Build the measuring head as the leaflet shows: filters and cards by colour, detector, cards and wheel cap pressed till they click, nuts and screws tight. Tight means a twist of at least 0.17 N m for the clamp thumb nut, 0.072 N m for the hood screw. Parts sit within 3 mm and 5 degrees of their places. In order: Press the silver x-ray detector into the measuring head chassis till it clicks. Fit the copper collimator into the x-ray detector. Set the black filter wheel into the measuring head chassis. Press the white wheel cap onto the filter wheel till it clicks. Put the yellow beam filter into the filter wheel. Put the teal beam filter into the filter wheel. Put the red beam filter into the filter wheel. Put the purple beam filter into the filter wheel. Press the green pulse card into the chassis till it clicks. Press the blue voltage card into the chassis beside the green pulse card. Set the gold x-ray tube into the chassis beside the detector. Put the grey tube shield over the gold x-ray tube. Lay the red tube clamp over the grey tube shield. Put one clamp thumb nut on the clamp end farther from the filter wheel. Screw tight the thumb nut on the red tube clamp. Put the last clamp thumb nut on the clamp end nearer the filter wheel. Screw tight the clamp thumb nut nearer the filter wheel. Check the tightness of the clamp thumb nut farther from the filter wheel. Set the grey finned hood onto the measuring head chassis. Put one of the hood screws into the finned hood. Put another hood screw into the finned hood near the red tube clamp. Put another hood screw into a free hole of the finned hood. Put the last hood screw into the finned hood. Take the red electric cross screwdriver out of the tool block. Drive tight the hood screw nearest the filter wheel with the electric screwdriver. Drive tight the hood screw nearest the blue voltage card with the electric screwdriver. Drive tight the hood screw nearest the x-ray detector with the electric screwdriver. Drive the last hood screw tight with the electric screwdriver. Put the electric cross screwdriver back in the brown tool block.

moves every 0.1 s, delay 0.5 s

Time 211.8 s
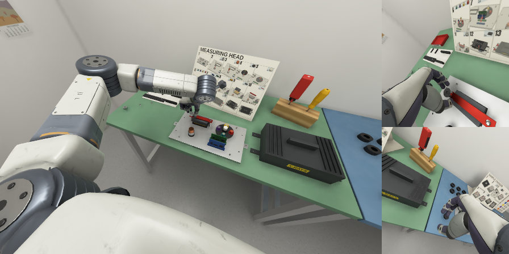C549 R639582270500600500557500582027t515526625i524568625m507568625r490540566l479540559e626564172 L501611372501600500579500439032t515477625i524430625m506430625r490459566l479460559e439546345 E523549

Lt502488496i499505498m499507497r500500497l500500498
Lt502483494i498507497m499509495
L501499499500503500500m499508496r500500497l501500497
L500499499500523500500t502483495i499507498m500509497r500500497
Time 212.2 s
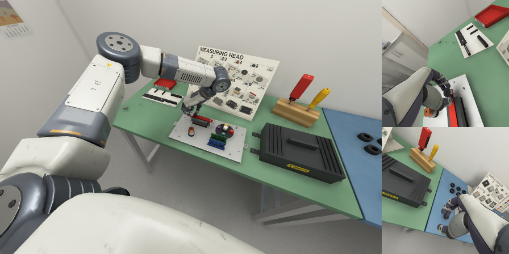C549 R639582270500600500557500582027t515526625i524568625m507568625r490540566l479540559e626565172 L501611372500600500600500494019t514471625i524437626m507436626r490459566l479460559e455536344 E523549

L500499499500544500500i499508498l501500498e481485497
L500499500500553500500r500500497l500500498
L500499500500556500500t500483495l500500498
L500499500500556500500r500499497l500500498e459491494
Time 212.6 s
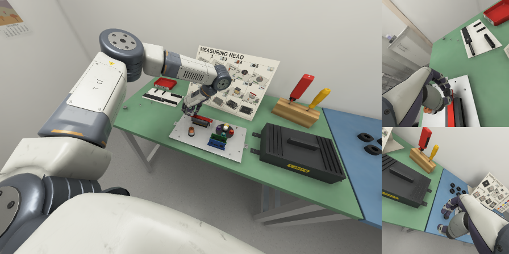C549 R639582270500600500557500582027t515526625i524568625m507568625r490540566l479540559e626565172 L501611372500600500600500494016t515469624i523438625m506437625r490459563l479460557e455536344 E523549

L500499500500556500500
L500499499500556500500r500499498l500499498
L500499499500555500500e444513488
L500499499500554500500r499499498
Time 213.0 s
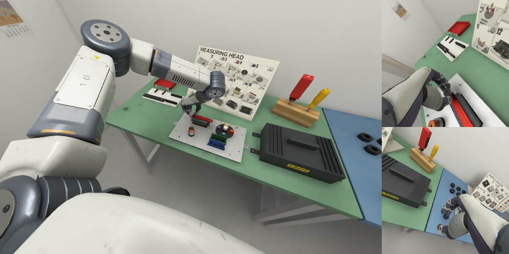C549 R639582270500600500557500582027t515526625i524568625m507568625r490540566l479540559e626565172 L501611372500600500571500429016t516469624i524439625m506438626r490460560l479460554e444531342 E523549

L500499500500553499500e457509484
L500499499500546499500t500484495r499499499l500499499
L500499499500537499500
L500500500499533500500
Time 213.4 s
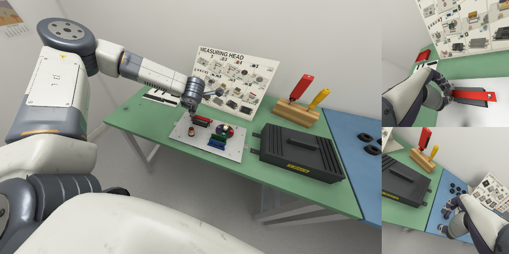C549 R639582270500600500557500582027t515526625i524568625m507568625r490540566l479540560e626565172 L501611372499600500485500401016t515469624i524439625m506437626r490458557l479459552e423532338 E523549

L500500500499532500500
L500499500499530500500e493511499
L500499500500530500500e492525501
L500500500500531500500t500489497i499504499m500508497r500499500e495531503
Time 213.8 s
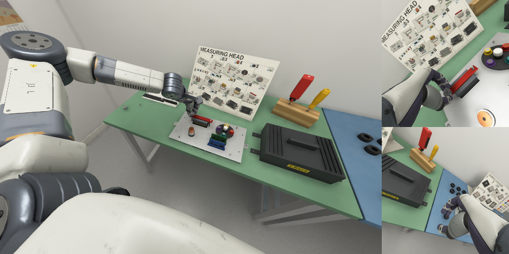C549 R639582270500600500557500582027t515526625i524568625m507568625r490540566l479540559e626565172 L501611372499600501428500430016t515469624i524439625m506437626r490458556l478458551e410534333 E523549

L500500500500535500500m500507497e500536505
L500499500500540500500e509538509
L500500500500544500500t499488496
L500500500500550500500i500505498
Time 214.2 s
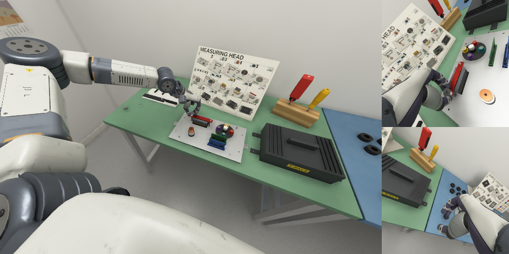C549 R639582270500600500557500582027t515526625i524568625m507568625r490540566l479540560e626565172 L501611372499600500405500469016t515469624i524439625m506437626r490458556l478458551e407539332 E523549

L500500500500554500500t499486496i500506498m499508496
L500500500500556500500t500484495m499509496
L500499500500556501500t500489497i499504499m500506498e553501516
L501499500500556501500t500498500i499500500m501501500
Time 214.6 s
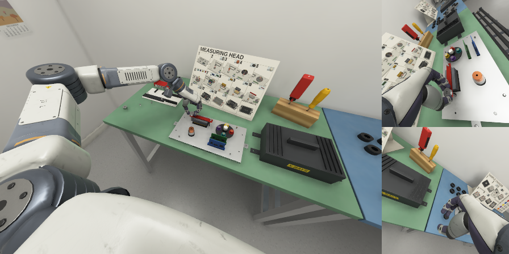C549 R639582270500600500557500582027t515526625i524568625m507568625r490540566l479540559e626565172 L501611372500600500404500529017t515470624i523439625m506437626r490457556l478458551e411554336 E523549

L501499500500542501500t500502500i500498500m501498500
L500500500500502501500t499503500i500496500m500496500e504497501
L500500500501464501500t498505499i500493500m500492500r500501501l500500501e467496494
L498500500501447501500t499505499i500493500r500502503l501502503
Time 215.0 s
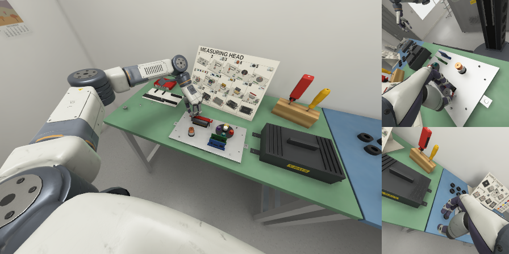C549 R639582270500600500557500582027t515526625i524568625m507568625r490540566l479540560e626564172 L501611372501600500456500590017t515470624i524439625m506437625r490457556l478458551e430557343 E523549

L498500500501444500500t500503500i500495500r500503504l501502505
L499500501501442500500t501501500r500501506l500501503e447495481
L500499500500444500500l500500502
L501499500500451499500r500501503l500500502e466486482
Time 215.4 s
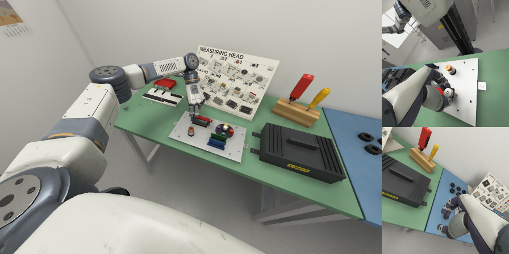C549 R639582270499600500557500582027t515526625i524568625m507568625r490540566l479540560e626565172 L501611372500600500447500585027t514475624i524433625m507432625r490458557l478458552e433557344 E523549

L500500500501455499500r500500502
L500500500501459499500r500500502l500500502e482483489
L500500499501462499500r500500502
L501499499501464500500l501500502
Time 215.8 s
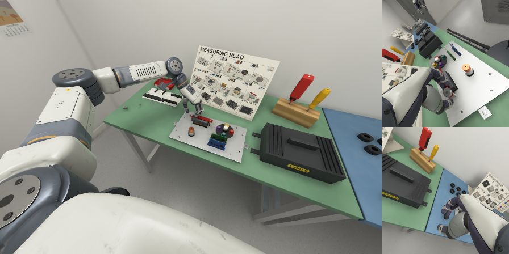C549 R639582270500600500557500582027t515526625i524568625m507568625r490540566l479540559e626565172 L501611372499600500404499528032t515477624i524430625m507429625r490459562l478460556e413555337 E523549

L501499499500464500500r500500501e501486499
L501499500500464499500
L500499500501464499500l500501501
L500500500501460500500e516496509
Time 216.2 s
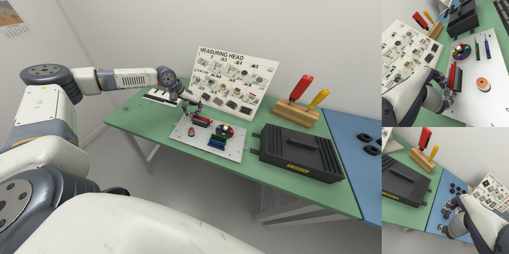C549 R639583270500600500557500582027t515526625i524568625m507568625r490540566l479540560e626565172 L501612372499600500408499461032t515477624i524430625m507429625r490460565l478460558e405549333 E523549

L500500501500454500500
L502500501500449500500
L502501500500445500500e547498520
L501500500500444500500
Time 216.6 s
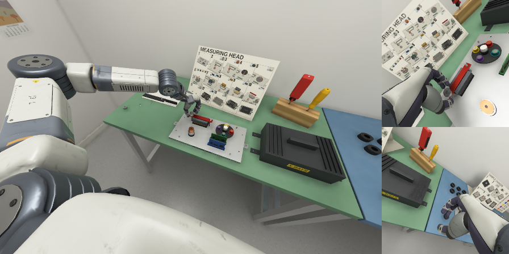C549 R639582270500600500557500582027t515526625i524568625m507568625r490540566l479540559e626565172 L501611372500600500441500419032t515477624i524430625m507429625r490460566l479461560e406545333 E523549

L500500500499444501500e552500515
L500501499499444501500e551500511
L500501499499443501500e552492507
L500501499499444501500e550480502
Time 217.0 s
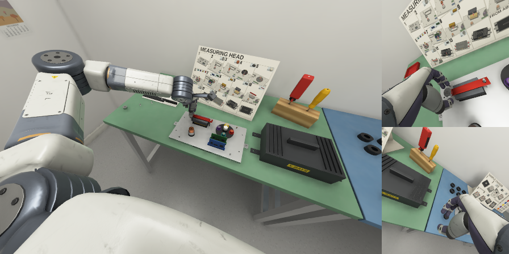C549 R639582270500600500557500582027t515526625i524568625m507568625r490540566l479540559e626565172 L501611372501600500503500400032t515477624i524430625m507429625r490460566l478461560e420544340 E523549

L500500499499444501500e546476498
L500499499499450500500e537481496
L501499500499470500500
hold
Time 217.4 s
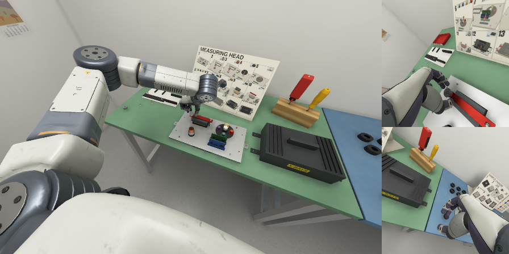C549 R639582270500600500557500582027t515526625i524568625m507568625r490540566l479540559e626565172 L501611372500600500582500443032t515477624i524430625m507429625r490460566l478461560e441543345 E523549

hold
hold
L500500497t500502500i500497500m500498500
L500500496
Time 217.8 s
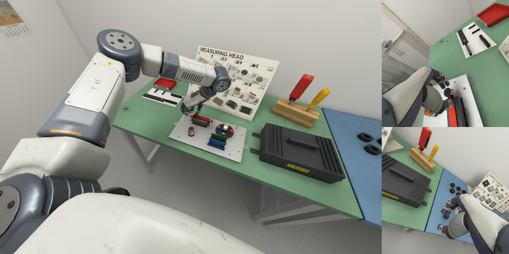C549 R639582270500600500557500582027t515526625i524568625m507568625r490540566l479540560e625565172 L501611372500600500600500496032t515477624i524430625m507429625r490460566l478461560e455535344 E523549

L500500497
hold
hold
Lt500495500i500504500m500506500
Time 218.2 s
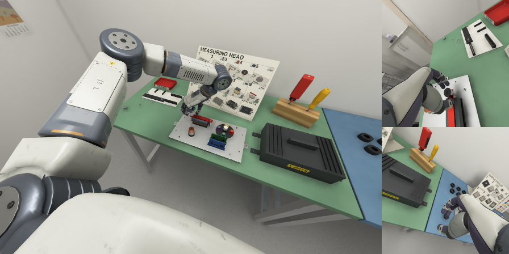C549 R639582270500600500557500582027t515526625i524568625m507568625r490540566l479540560e626565172 L501611371500600500600500496034t515478624i524428625m507428626r490460566l478461560e456536344 E523549

hold
Li500504500m500506500
Lt500496500i500504500m500506499
Li500504500m500506500
Lt500497500i500504500m500505500
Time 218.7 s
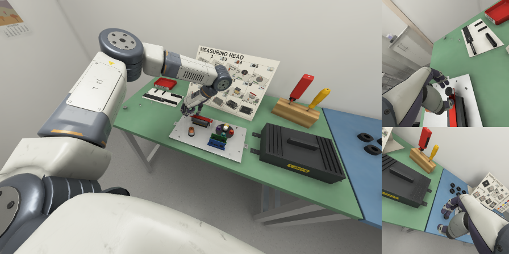C549 R639582270500600500557500582027t515526625i524568625m507568625r490540566l479540560e626565172 L501611371500600500600500496036t515479624i524427625m507428626r490460566l478461560e455535344 E523549

Lt500496500i500504500m500505500
Lt500496500i500504500m500505500
Lt500496500i500499500m500501500
Lt500495498i499503499m499503498l501500499
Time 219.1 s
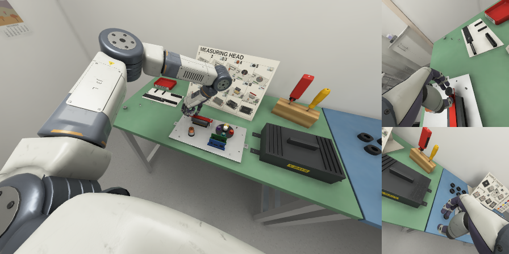C549 R639582270500600500557500582027t515526625i524568625m507568625r490540566l479540560e626565172 L501611371500600500600500496023t515473624i524433625m507436625r490460566l478461560e455535344 E523549

Lt501489497i499506498m499506497r500500497l501500497
Lt502484495i498509498m499509496
L500500500500502500500r500500497l501500497
L499500500500514500500t502484495i499509497r500500497l501499497e496493499
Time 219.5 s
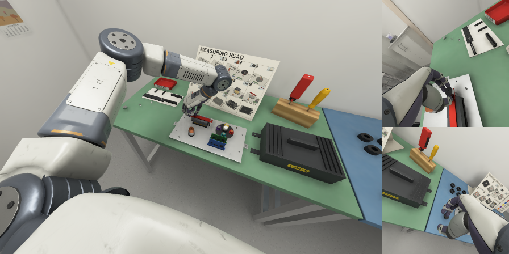C549 R639582270500600500557500582027t515526625i524568625m507568625r490540566l479540559e626565172 L501611371500600500600500496017t515470624i524435625m507440626r490460566l479461560e455535344 E523549

L499500501500526500500t501484495i499510497
L499500501500532500500r500500497l500500498
L499500501500533500500r500500497l500500498
L499500501500533500500e480488496
L499500501500534500500r500499498l500499498
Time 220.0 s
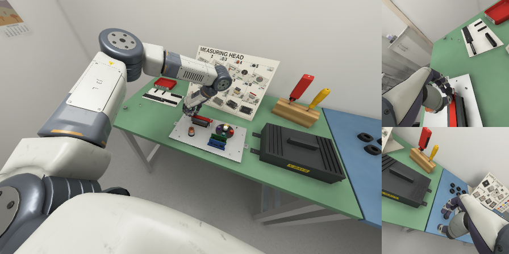C549 R639582270500600500557500582027t515526625i524568625m507568625r490540566l479540560e626565172 L501611371500600500600500492014t515468624i523436626m506443625r490460563l479461556e455534344 E523549

L500499502500534500500
L500500502500533499500
L500500502500533499500t498484495m500504498r500499499l500499499e472496495
L501500502500533500500
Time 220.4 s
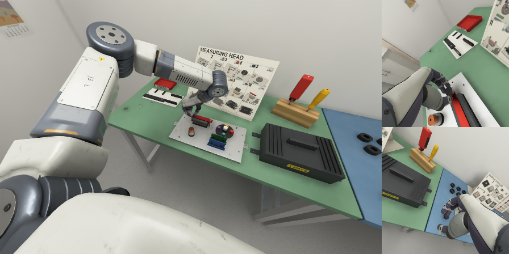C549 R639582270500600500557500582027t515526625i524568625m507568625r490540566l479540560e626565172 L501611371499600500585500448013t516468624i524436625m506444625r490460559l479460553e448530343 E523549

L501500502500534500500e465509495
L501500502500533499500t495484495i499511497m501503499r499499499l500499499
L501500502500533499500
L502499501500532499500t499484495i499513496r500499499
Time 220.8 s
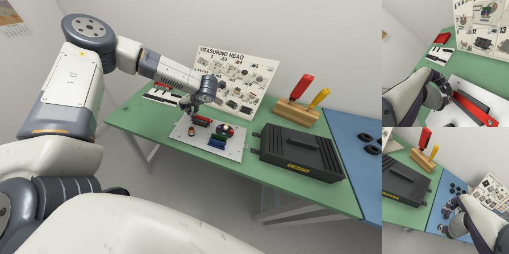C549 R639582270500600500557500582027t515526625i524568625m507568625r490540566l479540560e626565172 L500611372500600500550500413013t518469624i523436625m505445624r490459558l479460552e437528341 E523549

L503499501501520500500
Lt502485495i498514496m500499501
Lt506488497i498514496m500500501
L503499498499500499500
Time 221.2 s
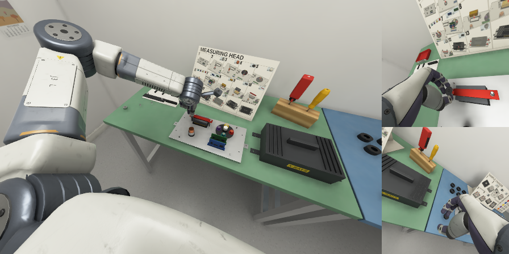C549 R639582270500600500557500582027t515526625i524568625m507568625r490540566l479540559e626565172 L500611372499600500503500400011t513467624i524435626m506447623r490458556l478458551e422532338 E523549

Lt508487496i498514495m500501500
hold
L504500498499501500500t509482494i497517494m500503499l500500501
L505500499499508500500t511471486i496523491m499509496r499500501e494506499
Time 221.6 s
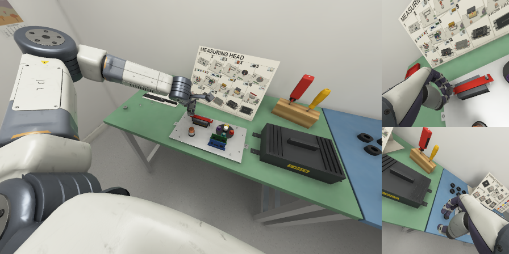C549 R639582270500600500557500582027t515526625i524568625m507568625r490540566l479540560e626565172 L500611373499600501479501402006t509464623i524437626m506448623r490457556l478458551e418533336 E523549

L505499499500514499500t512465482i496526489m499511494r499500500e487512497
L505499499500518499500m499513492
L506499499499519499500t513465482i498526489m498512492r500499499
L507499498499519500500
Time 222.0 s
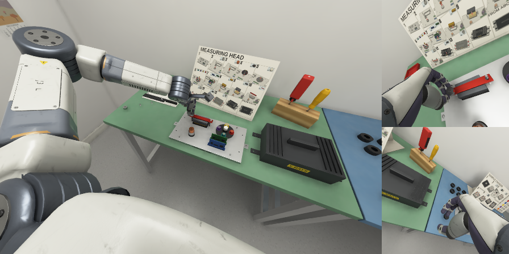C549 R639582270500600500557500582027t515526625i524568625m507568625r490540566l479540560e626565172 L500611373499600501478501402005t510463623i524437626m506449624r490457556l478458551e417533336 E523549

L507500498499519500500t513464481m499511493
L508500496499519499500t512462480i496527488l501500499
L508500495499518499500
L508500494498512499500t510463481i495523491m499512493
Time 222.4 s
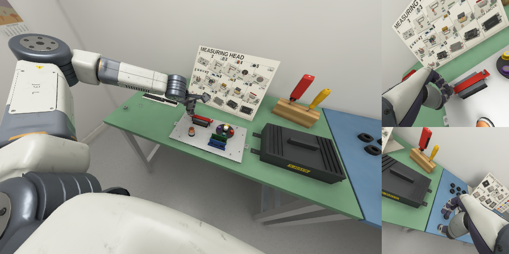C549 R639582270500600500557500582027t515526625i524568625m507568625r490540566l479540560e626565172 L500611373499600501458501409002t510463623i517438625m506454622r489458556l478458551e412536334 E523549

hold
hold
Li502520491m499516490
Lt511468483
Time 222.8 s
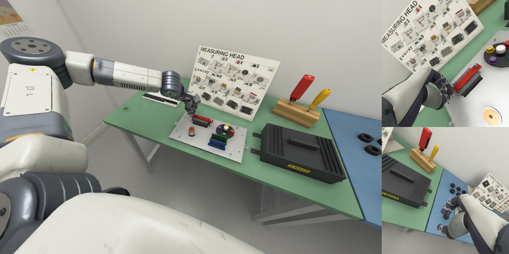C549 R639582269500600500557500582027t515526625i524568625m507568625r490540566l479540560e626565172 L500611374499600502435501424000t510460622i524441625m506452623r490457556l478458551e409537332 E523549

Lt508480490i502508496m500508494r500501502l500501501
Lt503504500i501491501m500491500r500501503l501502505
Lt502522503i502482502m500480501r500502508l501501506
L504505490498500500500t504525504i501483502m500484501r500501505l501502507
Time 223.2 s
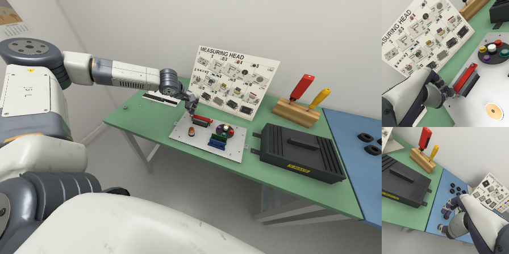C549 R639582270500600500557500582027t515526625i524568625m507568625r490540566l479540560e626565172 L501610375500600502430501429000t509457622i517446624m505450624r490457556l478458551e408537332 E523549

Lt508526503i501481501m500487501
Lt510522502i500492500r500500502
Lt505511500i500497500l500500501
Lt500499500i500502500r500500502
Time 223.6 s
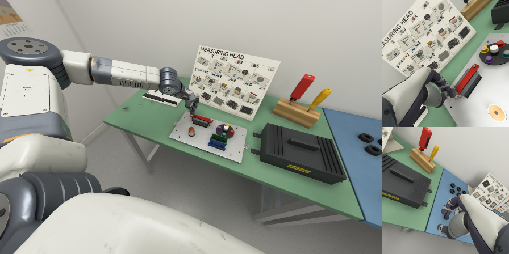C549 R639582269500600500557500582027t515526625i524568625m507568625r490540566l479540560e626565172 L501610375500600502430501429000t510456621i522446623m506444624r490458558l479460554e409537332 E523549

Lt498494500
Lt498494500r500501501
Lr500501501
hold
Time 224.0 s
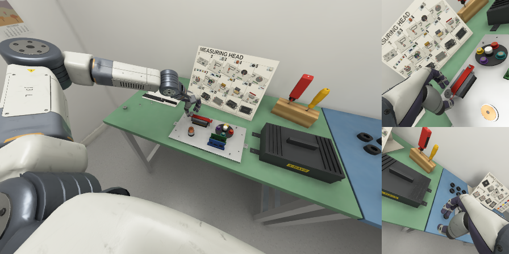C549 R639582270500600500557500582027t515526625i524568625m507568625r490540566l479540560e626565172 L502611373500600501430501429043t517485624i524425625m506428625r490459564l479461559e408537333 E523549

hold
hold
hold
hold
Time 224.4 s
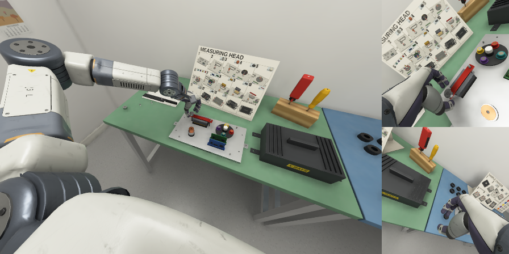C549 R639582270500600500557500582027t515526625i524568625m507568625r490540566l479540560e626565172 L502611373500600500430500429038t515481624i524427625m506427625r490460565l479461559e408537333 E523549

L499500499
L499500497500497500500
L499500497500482500500e503505503
L500500499500466500500
L501500501500458500500
L501500501500456500500
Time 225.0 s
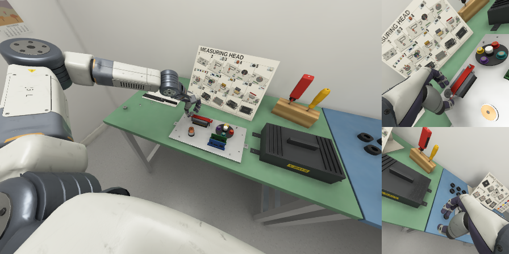C549 R639582270500600500557500582027t515526625i524568625m507568625r490540566l479540560e626565172 L501611373500600500430500428038t515480624i524427625m506427625r490460566l479461559e408537333 E523549

L501500500500455500500e538496515
L500500500500459501500
L498500500500474501500
L496500499
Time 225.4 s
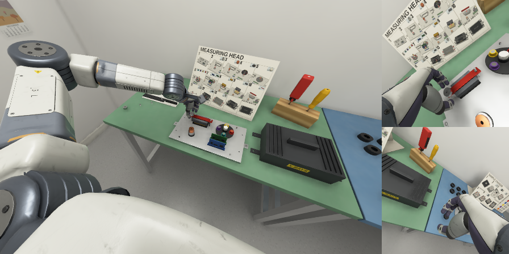C549 R639582270500600500557500582027t515526625i524568625m507568625r490540566l479540559e626565172 L501611372500600500465500406038t515480624i524427625m506427625r490460566l479461559e413539336 E523549

hold
hold
hold
Lt500496500i500504500m500505500
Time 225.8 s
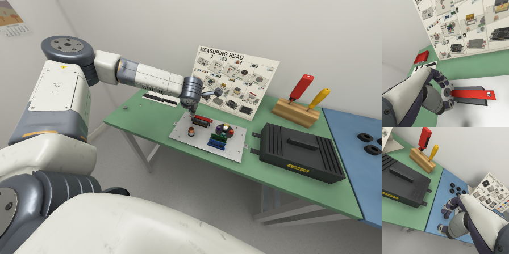C549 R639582270500600500557500582027t515526625i524568625m507568625r490540566l479540560e625565172 L501611372500600500519500402038t515480624i524427625m506427625r490460566l479461559e426538341 E523549

hold
L499500500t500496500i500504500m500505500
Lt500496500i500504500m500505500
Lt500496500i500504500m500505500
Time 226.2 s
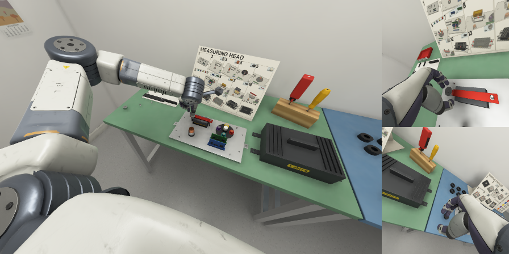C549 R639582270500600500557500582027t515526625i524568625m507568625r490540566l479540560e626565172 L500611372500600500520500402038t515480624i524427625m506427625r490460566l479461559e426538341 E523549

Lt500496500i500504500m500505500
Lt500496500i500504500m500505500
Lt499496500i500499500m500505500
Lt499496500m500505500
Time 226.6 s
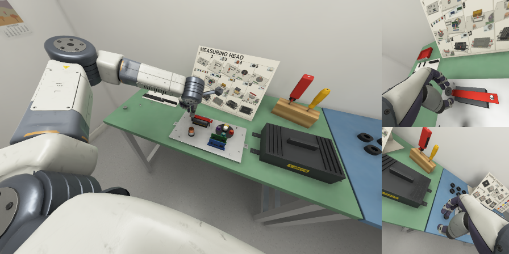C549 R639582270500600500557500582027t515526625i524568625m507568625r490540566l479540560e626565172 L500611372500600500520500402027t515475624i524432625m506434625r490460566l479461559e426538341 E523549

Lt500501500m500506500
Lt500494498i500505499m500503498
Lt501489497i499507499m500505497r500500497l500500497
L501500500500504500500m500504497l501500497
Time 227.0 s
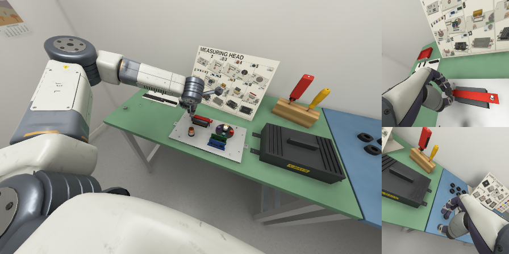C549 R639582270500600500557500582027t515526625i524568625m507568625r490540566l479540559e626565172 L500611372500600500520500402019t515471625i524434626m506440626r490460566l479461559e426538341 E523549

L501500500500511500500t501488497i499506499r500500497
L500500501500517500500r500500497l501499497
L501500501500519500500m500504498e484498494
L501500501501519500500i499507498r500500497l500500498
L501499501501519500500r500499497l500500498
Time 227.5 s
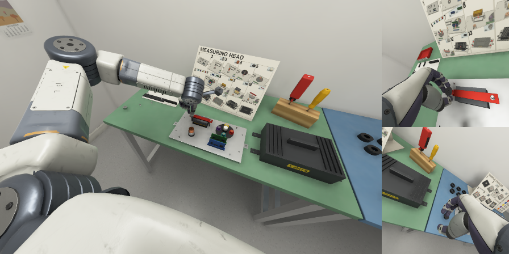C549 R639582270500600500557500582027t515526625i524568625m507568625r490540566l479540559e626565172 L500611372500600500518500402016t515470624i524435625m506442625r490460563l479461557e425538340 E523549

L502499501500515500500t502487496i499508497l500500498
Lt501486495i499509497m500503498r500499498l500499498
L502499500t501485495r500499498
Lm500502499l500499499
